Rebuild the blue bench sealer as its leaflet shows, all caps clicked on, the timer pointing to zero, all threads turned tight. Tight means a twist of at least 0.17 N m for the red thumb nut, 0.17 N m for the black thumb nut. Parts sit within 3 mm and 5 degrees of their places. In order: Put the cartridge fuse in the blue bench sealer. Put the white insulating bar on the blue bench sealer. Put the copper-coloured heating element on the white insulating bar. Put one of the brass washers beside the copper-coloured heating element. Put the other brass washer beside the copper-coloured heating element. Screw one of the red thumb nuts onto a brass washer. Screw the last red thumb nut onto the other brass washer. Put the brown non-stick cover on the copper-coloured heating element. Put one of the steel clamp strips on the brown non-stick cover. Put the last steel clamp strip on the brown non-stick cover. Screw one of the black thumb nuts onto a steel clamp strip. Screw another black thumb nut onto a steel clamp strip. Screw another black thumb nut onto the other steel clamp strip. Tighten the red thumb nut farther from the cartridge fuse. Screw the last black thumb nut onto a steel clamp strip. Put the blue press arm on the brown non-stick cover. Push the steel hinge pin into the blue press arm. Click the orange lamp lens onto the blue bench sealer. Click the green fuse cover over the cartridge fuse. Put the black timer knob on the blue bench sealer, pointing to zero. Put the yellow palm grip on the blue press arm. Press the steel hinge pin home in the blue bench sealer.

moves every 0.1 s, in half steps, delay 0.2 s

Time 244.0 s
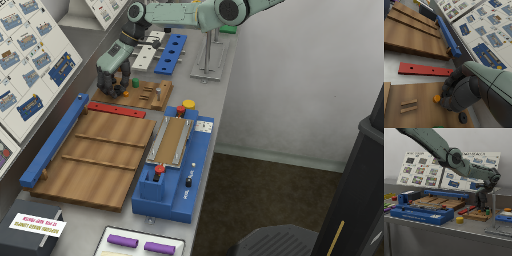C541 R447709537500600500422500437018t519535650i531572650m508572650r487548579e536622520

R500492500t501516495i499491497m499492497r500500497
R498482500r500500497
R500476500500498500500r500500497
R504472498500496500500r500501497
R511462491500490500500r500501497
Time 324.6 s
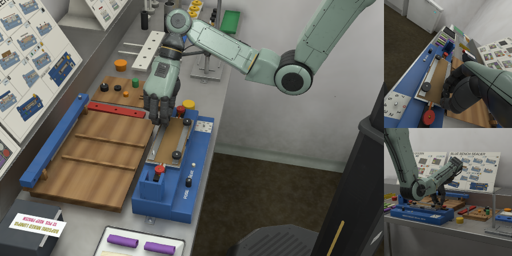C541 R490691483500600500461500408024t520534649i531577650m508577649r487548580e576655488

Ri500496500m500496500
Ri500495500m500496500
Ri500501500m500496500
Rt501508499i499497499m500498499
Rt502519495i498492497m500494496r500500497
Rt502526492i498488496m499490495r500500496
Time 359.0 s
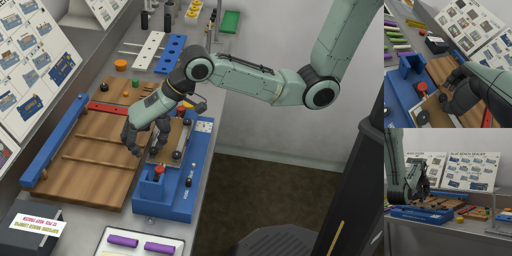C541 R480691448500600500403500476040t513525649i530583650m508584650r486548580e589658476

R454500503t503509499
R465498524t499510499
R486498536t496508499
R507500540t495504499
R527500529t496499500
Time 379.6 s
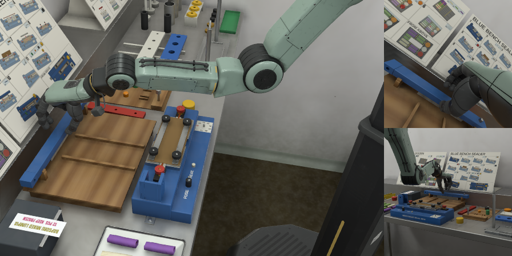C541 R419688465473596505406473520039t519527648i531585650m508585650r486548579e549642472

R500518500
R500516500
R502518500
R500516502
Rm500502501
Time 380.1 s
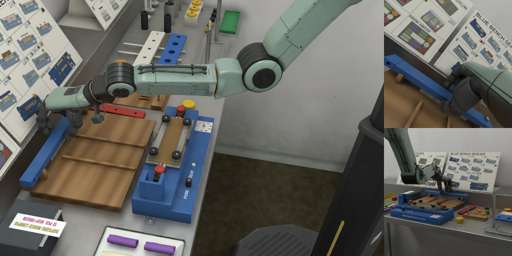C541 R418693465472596505406472520039t519527648i531585650m508584649r486548579e548642472

hold
Rm500505502
Rt500501500i500498500m500501501
R498502500t500504500i500495500m500496500
hold
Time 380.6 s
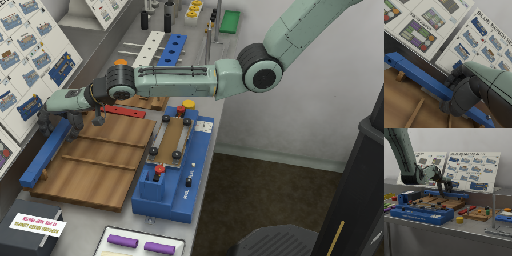C541 R418695465472596505406472520038t519527648i531585650m508583649r486548579e548642472

Rt500504500i500495500m500495500
Rt500504500i500495500m500501500
Rt500499500i500495500
Rt500503499i499498499m500497499
Rt501514496i499493497m500491497r500500498
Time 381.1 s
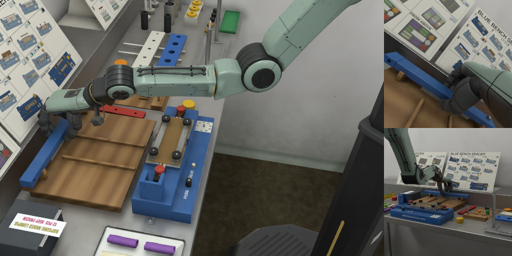C541 R418695465473596505406472520029t520531649i531579650m508580650r486548579e548642472

Rt502526493i498488496m499487496r500500496
Rt503528491i498487496m499487495
R500496500r500500496
R500486500i498487496m500487495r500500497
R500474502r500501497
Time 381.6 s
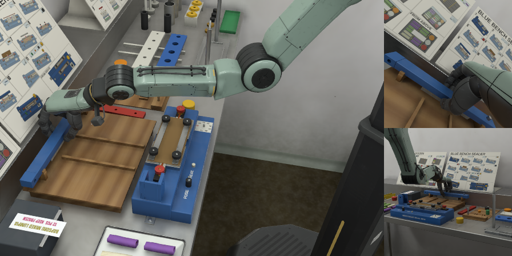C541 R418695465473596505406473520025t519533648i530578649m508578649r486548576e548642472

R500466500r500501497
R506462499500500500500
R522466498r500501497
R542472497500500496500
R566478496499500494500
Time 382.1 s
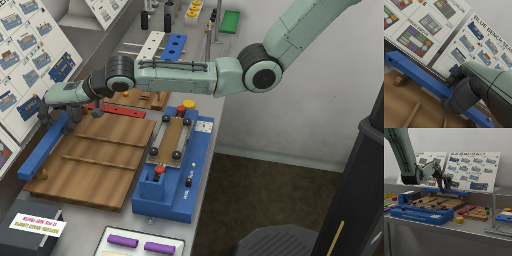C541 R419688465473596505406473519025t520533648i530577649m508577649r486549571e549642472

R584476496499500494500t502527491r500501498
R596480495499500492500
R600480495499498492500
R602482494499498492500
R602484494499500490500
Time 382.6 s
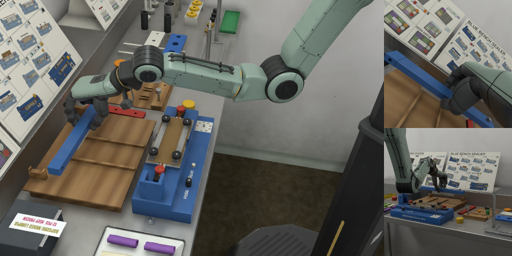C541 R440683464478597504405477520025t520533648i530577649m508577649r486551568e564650473

R602484494499500490500
R602484494499500490500
R604486496499500490500
R602488496499500490500
R596490495499500490500
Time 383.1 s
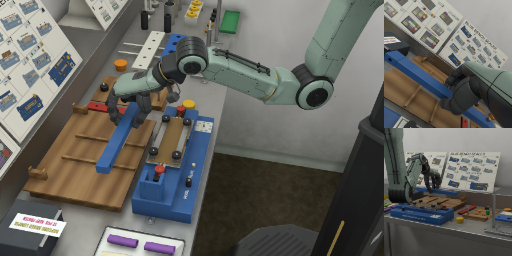C541 R468678462484599503403484519025t520533648i530577649m508577649r486551568e584657475

R586492496499500492500
R568494496499500494500
R550496498499500494500
R526498499
R508498499
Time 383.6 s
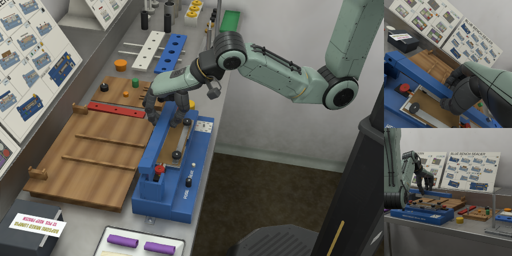C541 R491676460490599502402490520025t520533648i530577649m508577649r486551568e602659479

hold
hold
R500506502499498490500
R501514506498498484500
R499514506501498490500t501527491r500501500
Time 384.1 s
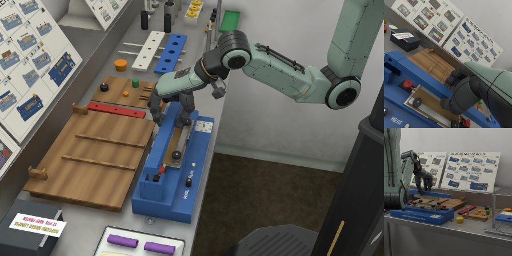C541 R494677460492600501402492519025t520533648i530577649m508577649r486551568e604659479

R498510502
R498506500500500500500
R498504500500500502500
R500502500501500508500
R502500500502500516500
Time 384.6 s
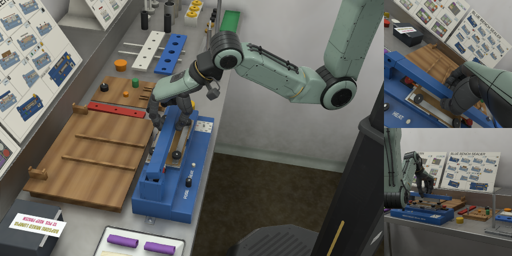C541 R493681461498600501402498518025t519533648i530577649m508577649r486552568e601659479

R506502499505500526500
R510504499505500530500i499488497
R512510497504500522500
R508516497
R502518496
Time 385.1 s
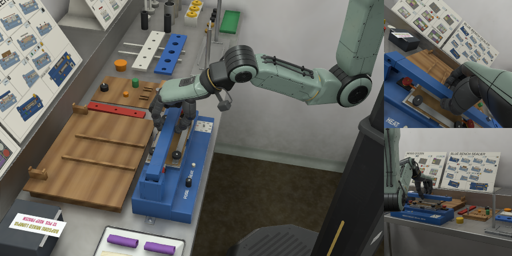C541 R494682461480598505404479518025t519533648i530577649m508577649r486552568e612659482

R497516494
R500510496
hold
hold
hold
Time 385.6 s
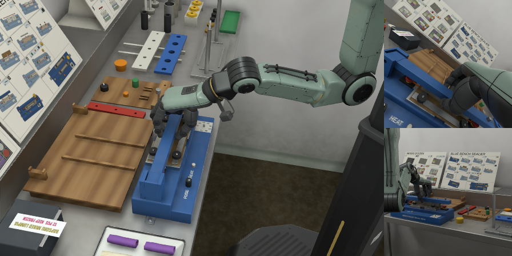C541 R494686460478597505404478518025t520533648i531577650m508577649r486552568e615658483

R498498496498500500500
R497500494496500500500
R500502496
R502504498
hold
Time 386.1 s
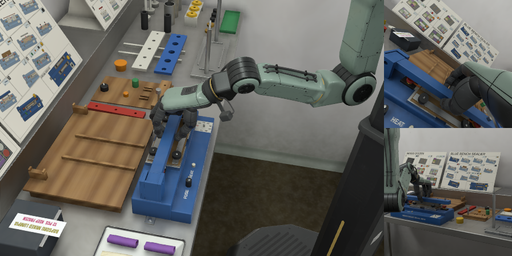C541 R493687459478597503404478518025t520533648i531577650m508577649r486552568e615658483

hold
R500504500t500514496i499494498m499494498
Rt499500500i500499500m500499500
R502502500500500498500t500499500i500501500m500501500
Ri500501500
R500502500t500499500i500501500m500501500
R500502500i500501500m500501500
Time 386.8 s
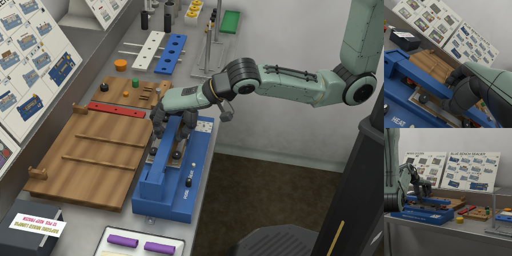C541 R494687459478597503404478518028t519531648i531578650m508578649r486552568e615658483

Rt500495500i500505500m500505500r500500501
Rt500494500i500507500m500507500r500498505
Rt500496500r500499506
Rr500499506
R500490500r500499506
R500476500r500498505
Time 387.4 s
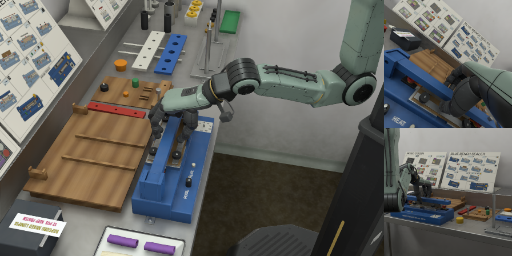C541 R494687459478598503404478518040t519526648i531585650m508585649r486551571e615658483

R500464504r500498504
R501460512
R501470512
Rr500500501
R500498502
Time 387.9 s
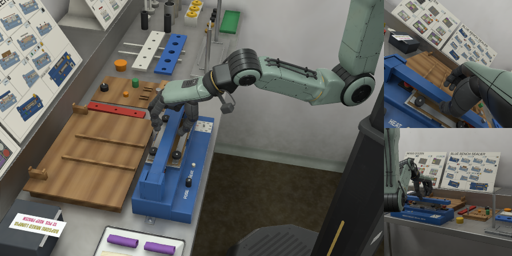C541 R494681460478598503404478518042t519525648i531586650m508586649r486548579e614658483

hold
hold
R496496519502492498500t500503500i500497500m500497500
R492494539504484496500t500504500i500495500m500496500
R488494554504478496500t500504500m500496500
R487496562503474494500t501500500i500499500m500500501
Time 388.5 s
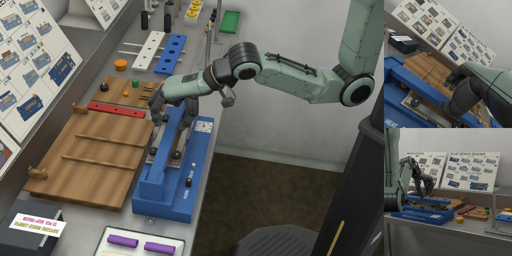C541 R494679463479598503404479516041t519526648i531586650m508586649r486548580e614658482

R485496566505472493500t501506499i499497499m500497499r500500498
R484498568505472493500t500500501i500499500m500499500r501500500
R484500572505470493500t500501500
R485500576503468494500t500506499i500496500m500496500r500501498
R483502578503468492500t500501500i500501500m500500501r499500500
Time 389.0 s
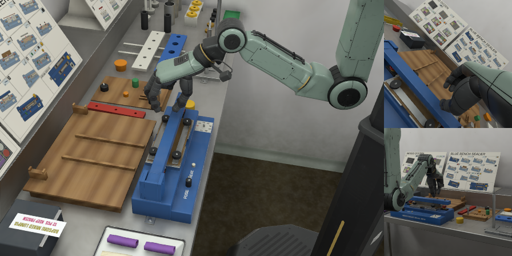C541 R491678478484599502402484493031t520531648i530581649m508582649r486548579e608659479

R483506580505468491500m500501500r500500501
R483508578505468491500
R483510576503468492500t500498500r500500501
R483512576501466492500t500499500
R485516576501466492500
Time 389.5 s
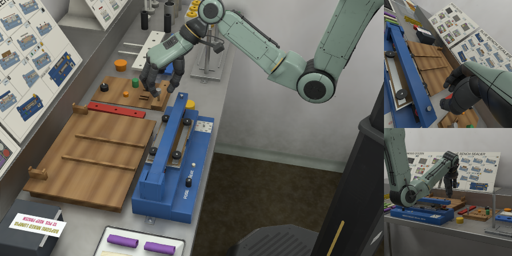C541 R486679501491600501409492460030t520532649i531581650m508581650r487548580e590658486

R484520574501468492500
R484524572501468494500
R487526562501472494500
R489526548501478494500
R493518529502486496500
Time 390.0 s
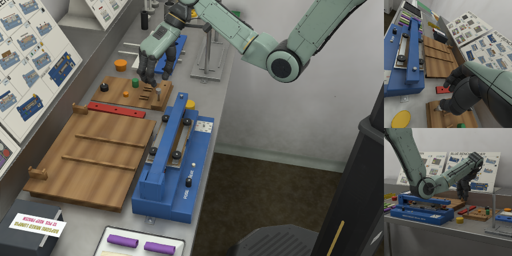C541 R482684522497600500426498433032t520531648i531582650m508582650r486548580e572651501

hold
hold
R502500498
hold
hold
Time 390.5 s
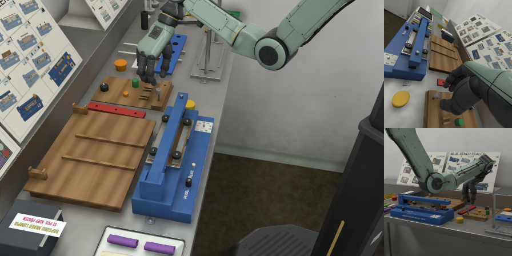C541 R481688529500600500434500425032t520531648i531582650m508582650r486548580e566647507

R504516496
R509530491
R509536491
R506532495
R504526498
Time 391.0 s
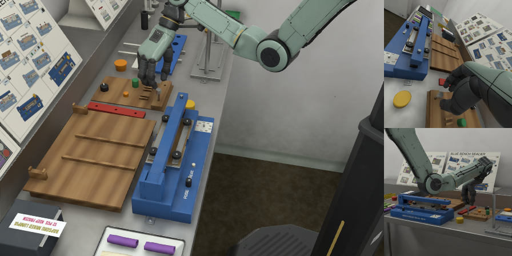C541 R482691528500600500434500425032t520531648i531582650m508582650r486548580e568649505

R502518500
R500510500
hold
hold
hold
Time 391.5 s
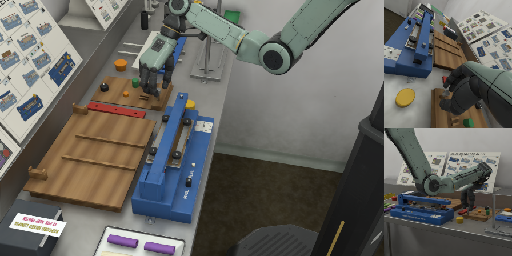C541 R483698527500600500434500425032t520531648i531582650m508582650r486548580e569649504

Rt500503500i500497500m500497500
Rt500505500i500496500m500495500
Ri500496500
Rt500504500i500495500m500495500
Rt500503500i500496500m500495500
Rt500503500i500495500m500495500
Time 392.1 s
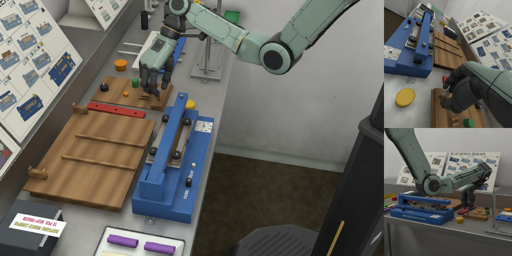C541 R483698527500600500434500425023t520535648i531578650m508577650r486548580e569649504

Rt500504500i500495500m500495500
Ri500495500m500495500
Rt500504500i500495500m500495500
Rt500499500i500497500m500498500
Rt500507498i499497499m500498499r500500499
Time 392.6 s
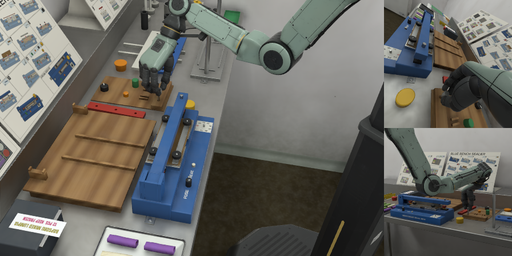C541 R483698527500600500434500425012t520540649i531571650m508570650r486548580e569649504

Rt501514495i499495497m499495497r500500496
Rt502520493i498493497m499493496
Rt502518494i498492497r500500496
R500494500i498490497m500493497r500500497
R500482500r500500497
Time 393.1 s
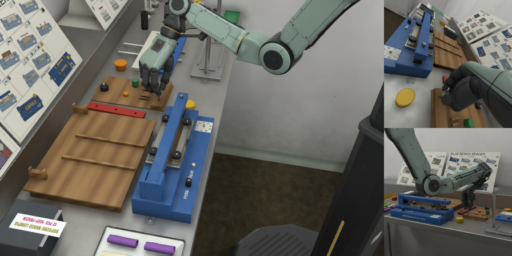C541 R483698527500600500434500425007t520543648i531570650m508568649r486548576e569649504

R500474500r500501497
R500474500r500501497
R500474500500498502500
R502472500t501516495r500501497
R505466491501494508500
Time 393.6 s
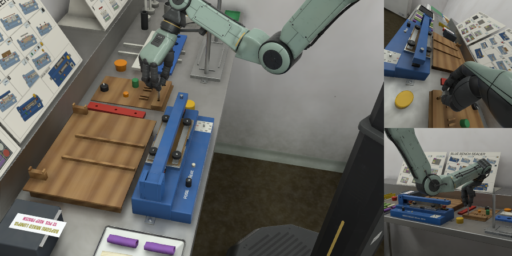C541 R483693527500600500434500425007t520543648i531570650m508568649r486549571e569649505

R509456477504488516500
R516454460504484522500r500501498
R520456443507482525500
R522466431509480525500
R524474427509478525500
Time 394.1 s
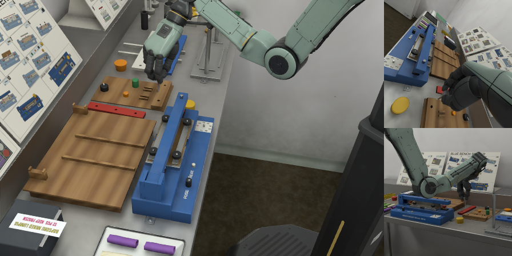C541 R485682521486599503442494419007t520543648i531570650m508568649r486551568e573651502

R524480425509480525500
R526484425509480525500
R526488425511480527500
R526490425513482527500
R525494423513482525500
